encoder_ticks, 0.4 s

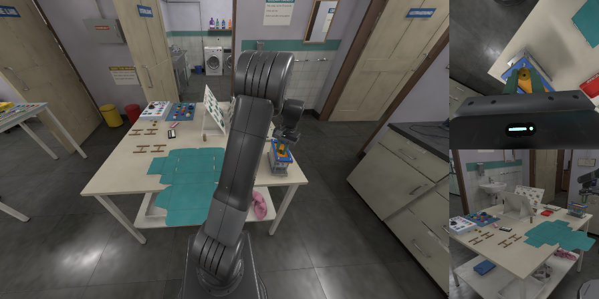R joints 32 35 77 0 68 -167, 468 -330 182, 0 0 -100, 70 71 0, 23. Torso joints 443. Base. Head -4 40. Camera -84 -7 674, 76 -5 -64, -7 -100 0
2409,2441,2926,2046,2824,149,23,443,0,0,2048,2003,2504

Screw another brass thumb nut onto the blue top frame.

2409,2464,2949,2046,2779,149,0,443,0,0,2048,2004,2504
